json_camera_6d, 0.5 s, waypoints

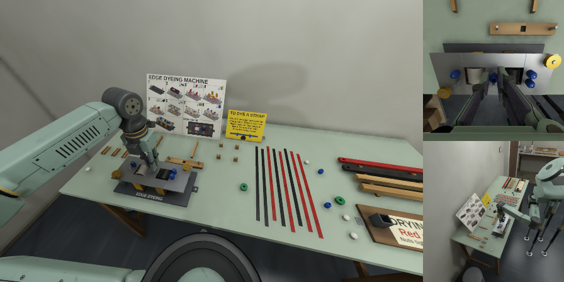R -221 81 542, 0 72 70, 98 14 -14, 15. Base. Camera 551, 0 -72 -70
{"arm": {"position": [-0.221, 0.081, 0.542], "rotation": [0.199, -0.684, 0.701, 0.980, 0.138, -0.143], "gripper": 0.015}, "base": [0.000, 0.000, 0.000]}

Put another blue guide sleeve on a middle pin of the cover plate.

{"arm": {"position": [-0.221, 0.093, 0.554], "rotation": [0.198, -0.685, 0.701, 0.980, 0.137, -0.143], "gripper": 0.000}, "base": [0.000, 0.000, 0.000]}
